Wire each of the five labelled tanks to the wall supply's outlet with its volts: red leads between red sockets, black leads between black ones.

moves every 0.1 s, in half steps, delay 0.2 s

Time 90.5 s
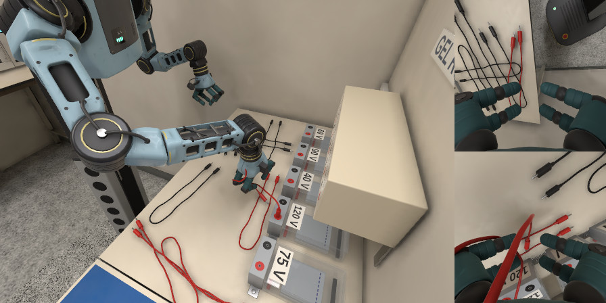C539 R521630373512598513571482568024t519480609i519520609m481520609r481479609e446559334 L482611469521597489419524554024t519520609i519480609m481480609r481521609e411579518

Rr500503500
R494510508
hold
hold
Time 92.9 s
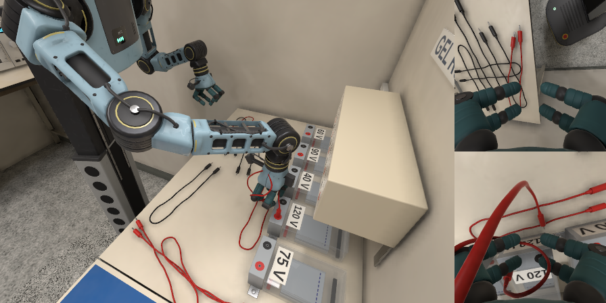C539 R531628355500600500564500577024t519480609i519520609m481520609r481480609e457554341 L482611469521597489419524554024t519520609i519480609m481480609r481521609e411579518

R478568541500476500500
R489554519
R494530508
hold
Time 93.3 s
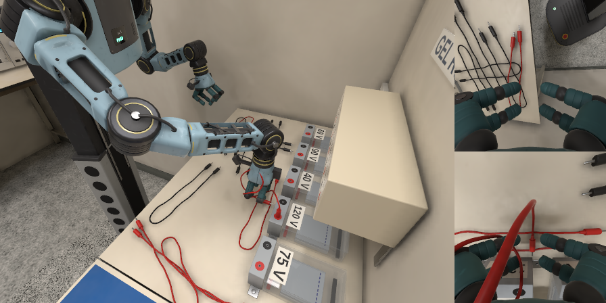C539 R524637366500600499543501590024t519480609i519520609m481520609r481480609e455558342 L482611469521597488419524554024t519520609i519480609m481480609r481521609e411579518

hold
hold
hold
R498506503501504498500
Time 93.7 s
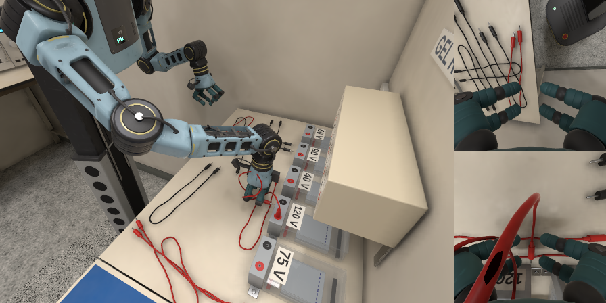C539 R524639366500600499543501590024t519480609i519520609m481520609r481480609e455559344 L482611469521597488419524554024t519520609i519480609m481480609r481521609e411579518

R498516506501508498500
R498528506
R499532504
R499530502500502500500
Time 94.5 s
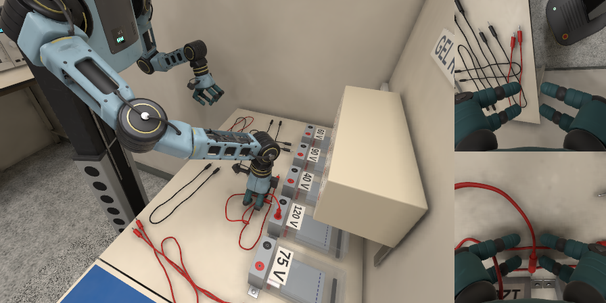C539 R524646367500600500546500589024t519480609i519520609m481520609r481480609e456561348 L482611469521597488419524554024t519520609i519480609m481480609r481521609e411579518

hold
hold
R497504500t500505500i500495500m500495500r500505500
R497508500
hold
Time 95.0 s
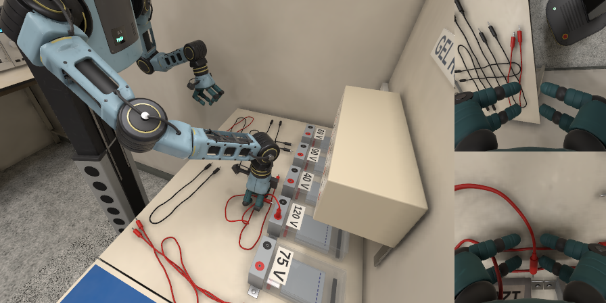C539 R524646367500600500546500589023t519480609i519520609m481520609r481480609e456561348 L482611469521597488419524554024t519520609i519480609m481480609r481521609e411579518

Rt500504501i500496501m500496501r500504501
Rt500504501i500496501m500496501r500504501
Rt500504501i500496501m500496501r500504501
Rt500504501i500496501m500496501r500504501
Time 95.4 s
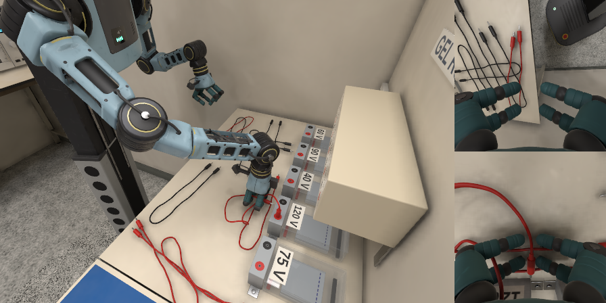C539 R524646367500600500546500589013t519486608i519515608m481515608r481485608e456561349 L482611469521597488419524554024t519520609i519480609m481480609r481521609e411579518

Rt500504501i500496501m500501501r500499501
Rt500504501i500496501
Rt500505500i500495500
Rt500505500
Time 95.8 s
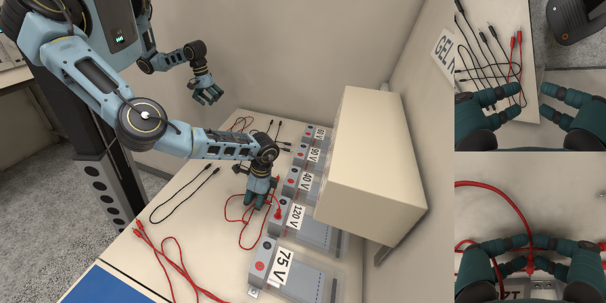C539 R524646367501600500546500589003t519491609i519510609m481512609r481488609e456561349 L482611469521597488419524554024t519520609i519480609m481480609r481521609e411579518

Rt500503498i500495497m500495497r500505497
Rt500509492i500485488m500484489r500516489
Rt500514485i500478477m500477478r500523478
Rt500516484i500476474m500477475r500523476
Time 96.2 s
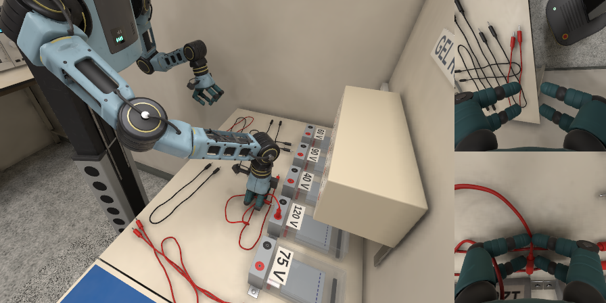C539 R524646367500600500546500589000t519494609i519509609m481512608r481488608e456561349 L482611469521597488419524554024t519520609i519480609m481480609r481521609e411579518

Ri500478475m500478476r500522477
Rt500513487i500480478m500478477r500521478
Rt500513488m500478478
hold
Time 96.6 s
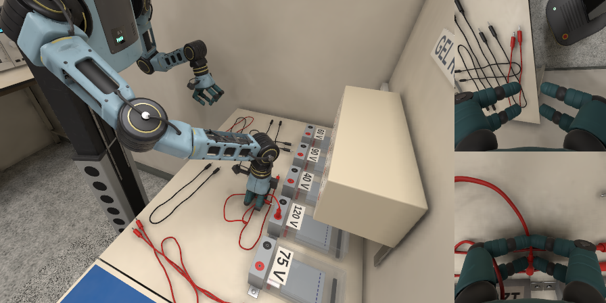C539 R524647367501600500547500589000t519496606i519506606m481510607r481490606e456561349 L482611469521597488419524554024t519520609i519480609m481480609r481521609e411579518

hold
R496476499
R497444498e496482465
R496404495
R492376491500498500500m500478477
R485360484
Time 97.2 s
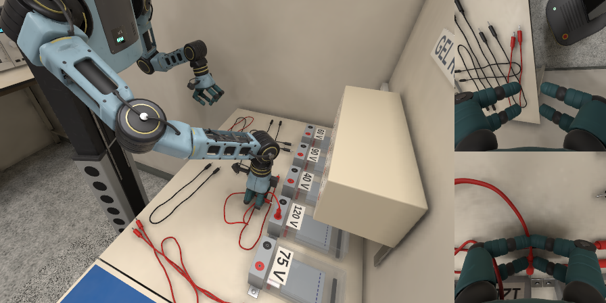C539 R524643367500600500547500588000t519496606i519506607m481510607r481490606e455560346 L482611469521597488419524554024t519520609i519480609m481480609r481521609e411579518

R479354472
R475358457500498503500
R473362443500496503500
R480376426
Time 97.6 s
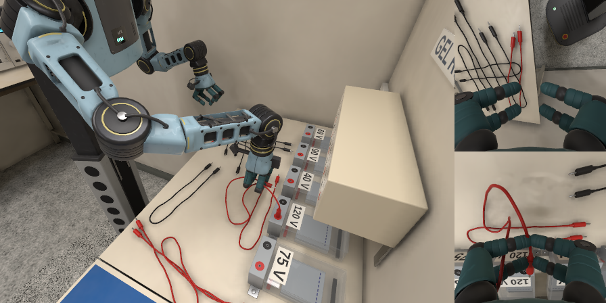C539 R522622365501600500546500589000t519496606i519506607m481510607r481490606e452554334 L482611469521597488419524554024t519520609i519480609m481480609r481521609e411579518

R493390411499496502500
R524428403
R553464405r500522477
R566488424
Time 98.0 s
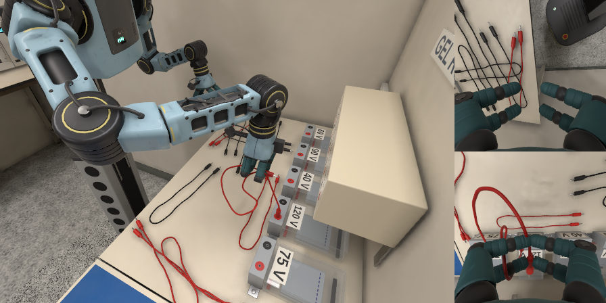C539 R520601353500600501544499590000t519496606i519506607m481510607r481490607e448546324 L483611469521597489419524554024t519520609i519480609m481480609r481521609e411579518

R563502447
R540508472
R518506489
R502502497
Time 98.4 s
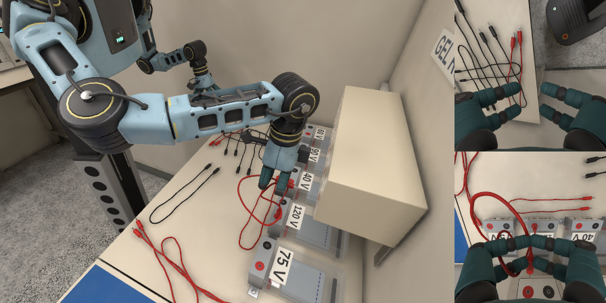C539 R529597339499600501543499590000t519496606i519506607m481510607r481490607e454542327 L482611469521597489419524554024t519520609i519480609m481480609r481521609e411579518

hold
hold
hold
hold
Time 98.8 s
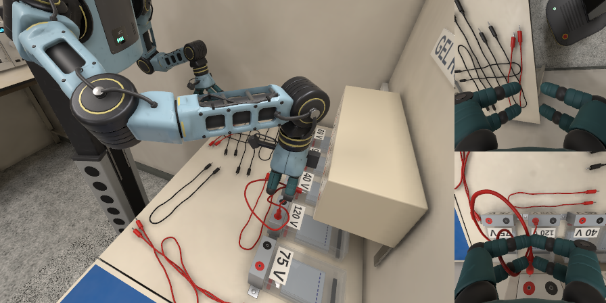C539 R532598337500600500544500590000t519496606i519506607m481510607r481490607e456542329 L482611469521597489419524554024t519520609i519480609m481480609r481521609e411579518

R500498503
hold
hold
hold
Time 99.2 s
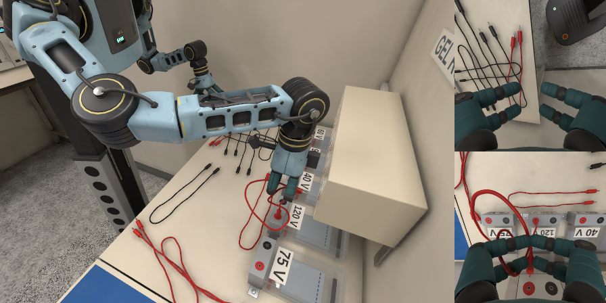C539 R532598337500600500544500590000t519496606i519506607m481510607r481490607e456542329 L482611469521597489419524554024t519520609i519480609m481480609r481521609e411579518

R505496494496496492500
R512494487492494484500
R520494483493494485500
R522494484
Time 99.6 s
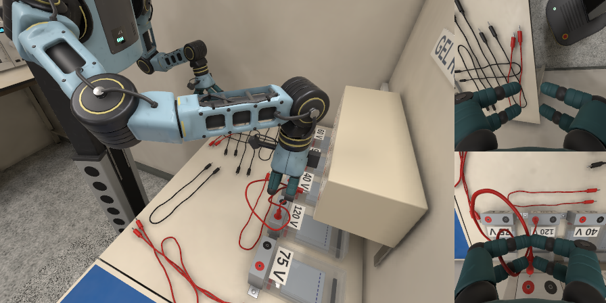C539 R533598337502600499543500590000t519496606i519506607m481510607r481490607e456542329 L482611469521597489419524554024t519520609i519480609m481480609r481521609e411579518

R518494489
R515496493498500499500
R508496496
hold
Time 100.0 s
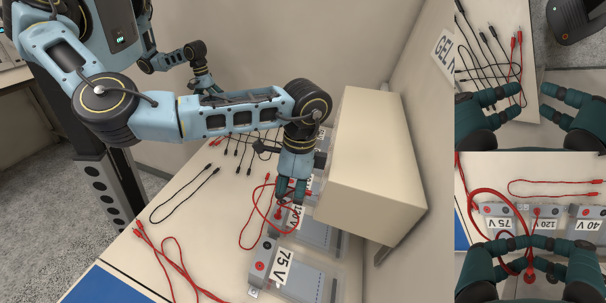C539 R537598334507600497541500591000t519496606i519506607m481510607r481490607e456542329 L482611469521597489419524554024t519520609i519480609m481480609r481521609e411579518

hold
hold
hold
R507496498
R513496492
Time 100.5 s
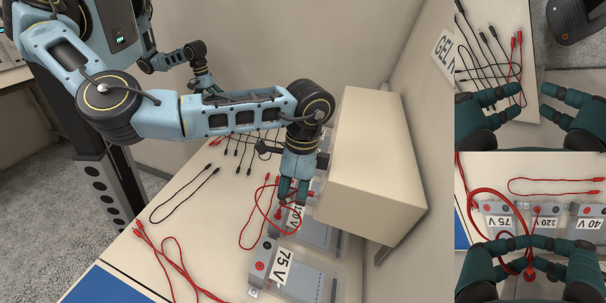C539 R538598333507600497541500591000t519496606i519506607m481510607r481490607e457541330 L482611469521597489419524554024t519520609i519480609m481480609r481521609e411579518

R520496490
R523498489
hold
hold
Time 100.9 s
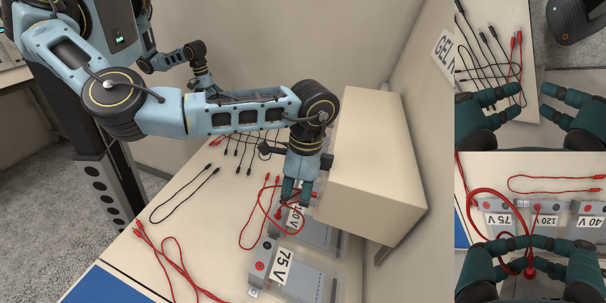C539 R539598333507600497541500591000t519496606i519506607m481510607r481490607e459541332 L482611469521597488419524554024t519520609i519480609m481480609r481521609e411579518

hold
hold
R504498498t500511490i500482481m500480480r500520480
R498498499t500501497i500493492m500490491r500510491
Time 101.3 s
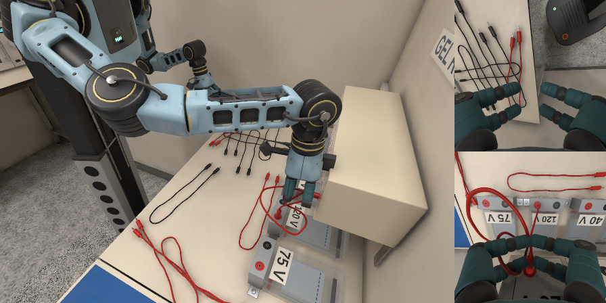C539 R540598332507600496541500591000t519496606i519506607m481510607r481490607e461540333 L482611469521597488419524554024t519520609i519480609m481480609r481521609e411579518

R497496500t500489502i500508501m500504500r500496500
Rt500485503i500514503m500510502r500490502
Rt500484504i500516503m500511502r500489502
Rt500490502r500490501
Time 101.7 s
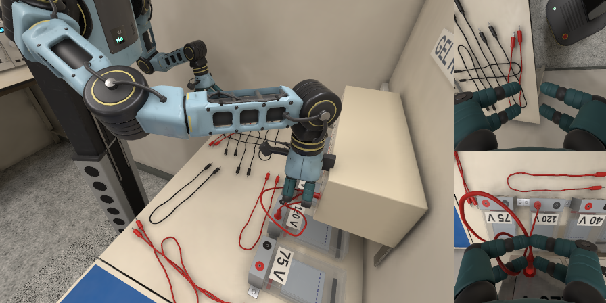C539 R540598332507600496541500591000t519493606i519506606m481511608r481489608e460541332 L482611469521597488419524554024t519520609i519480609m481480609r481521609e411579518

Rt500497501i500505501m500504501r500492500
Ri500501500m500501500r500495499
Ri500499500m500499500
hold
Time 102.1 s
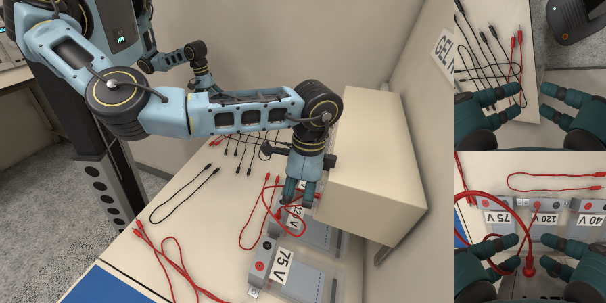C539 R540598332507600497541500591026t519479609i519521609m481521609r481478610e460541332 L482611469521597489419524554024t519520609i519480609m481480609r481521609e411579518

Rr500500499
Rt500494502i500506502m500506502r500493501
R497494500t500482512i500520515m500520515r500476514
R496490502t500473520i500528521m500528521r500463520
R494488501t500475518r500465518
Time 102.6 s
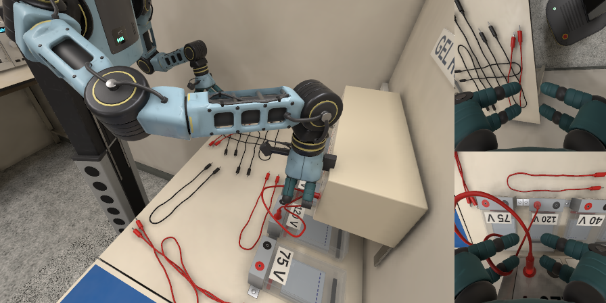C539 R540598332507600497541500591029t519477611i519523610m481522610r481475610e460541332 L482611469521597489419524554024t519520609i519480609m481480609r481521609e411579518

R494488501i500518510m500518510r500474509
R494490498t500492503r500486502
R494492501r500503501
R496492502r500509500
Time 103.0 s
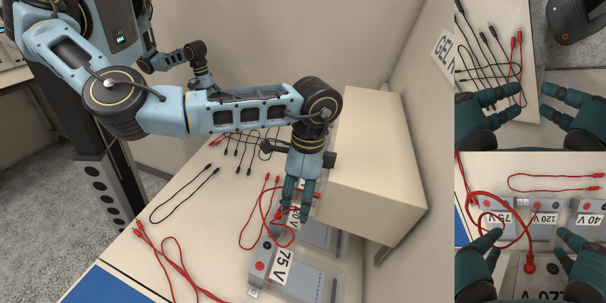C539 R540596332507600497541500591084t519449631i519550630m481550630r481439631e459540332 L482611469521597488419524554024t519520609i519480609m481480609r481521609e411579518

R495490504r500509500
R495490504
R495490504
R495492504
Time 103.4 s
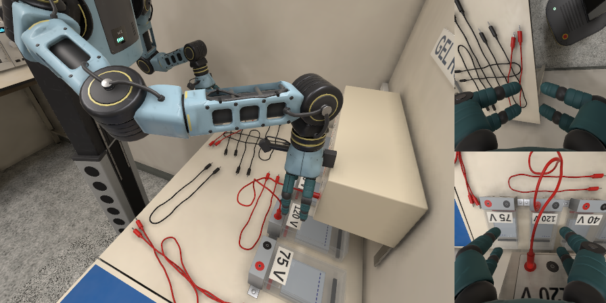C539 R540595332507600496541500591090t519447631i519553631m481553631r481445631e459540331 L482611469521597489419524554024t519520609i519480609m481480609r481521609e411579518

R496492502
R496492502
R496490502
R493484502
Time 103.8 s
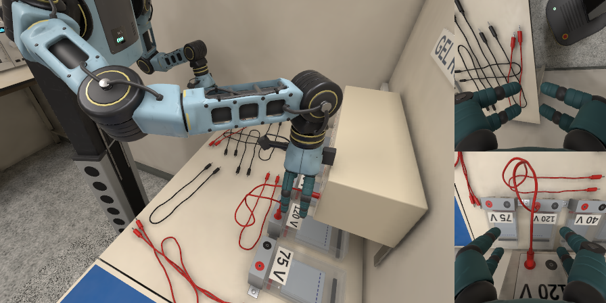C539 R539594332507600496541500591090t519447631i519553631m481553631r481447631e459540331 L482611469521597489419524554024t519520609i519480609m481480609r481521609e411579518

R492478504
R488470506e495488489
R484464508e493486485
R477460511
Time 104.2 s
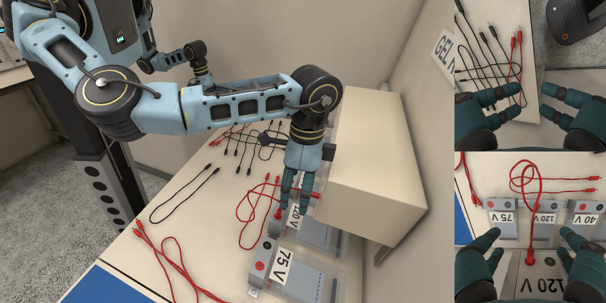C539 R538591333507600496541500591090t519447631i519553631m481553631r481447631e458539330 L482611469521597489419524554024t519520609i519480609m481480609r481521609e411579518

R469458515
R456460522
R441466529
R427476536
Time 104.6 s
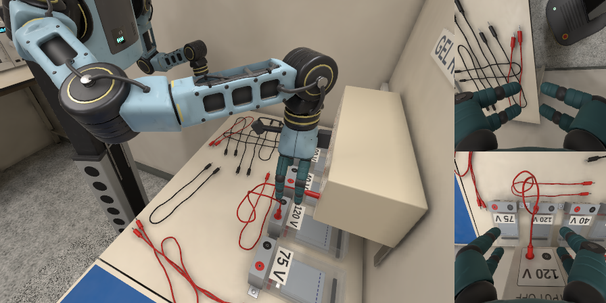C539 R535585335507600496541501591090t519447631i519553631m481553631r481447631e456537326 L482611469521597489419524554024t519520609i519480609m481480609r481521609e411579518

R422484539
R422492539
R432496535
R456498522
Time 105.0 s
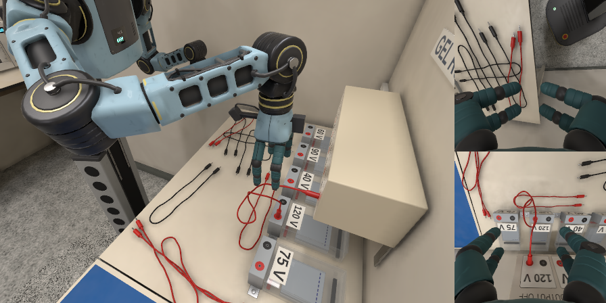C539 R523581340508600496541501591090t519447631i519553631m481553631r481447631e448537320 L482611469521597488419524554024t519520609i519480609m481480609r481521609e411579518

R477500511
hold
hold
hold
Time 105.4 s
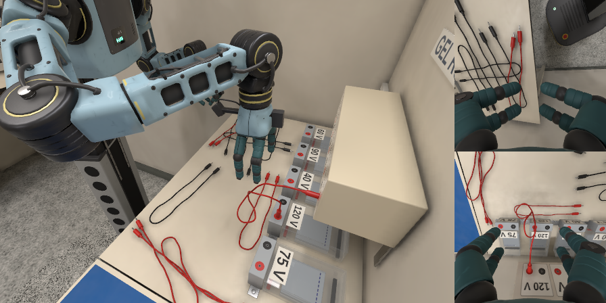C539 R516580344507600496541500591090t519447631i519553631m481553631r481447631e442538317 L482611469521597489419524554024t519520609i519480609m481480609r481521609e411579518

hold
hold
R496496502
hold
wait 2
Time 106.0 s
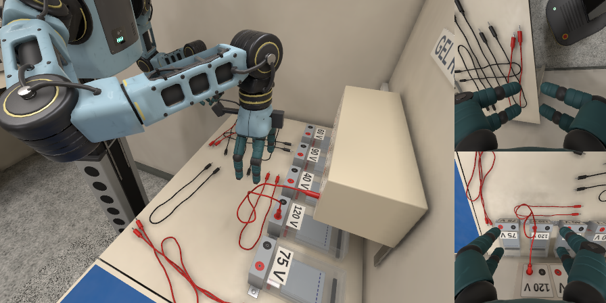C539 R516581344507600496541500591090t519447631i519553631m481553631r481447631e442538316 L482611469521597489419524554024t519520609i519480609m481480609r481521609e411579518

R499512529503510500500t500509500i500492500m500493500r500509500
R499524556503522500500t500512495i500488496m500489496r500512495
R502540588506538499500t500512493i500489494m500489495r500512493
R503548604507552500500t500517483i500486486m500487487r500515485
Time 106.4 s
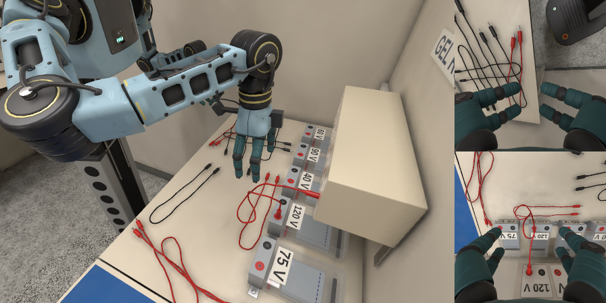C539 R516581346507600497543500590083t519451631i519550631m481550631r481450631e442538317 L482611469521597489419524554024t519520609i519480609m481480609r481521609e411579518

R506552614509564502500t500515484i500485483m500484483r500515484
R506552614509570502500t500512487i500487485m500486485r500513486
R506552611509574502500t500508492i500490489m500490488r500509490
R506552606508576503500t500508496i500491494m500492493r500509494e535540563
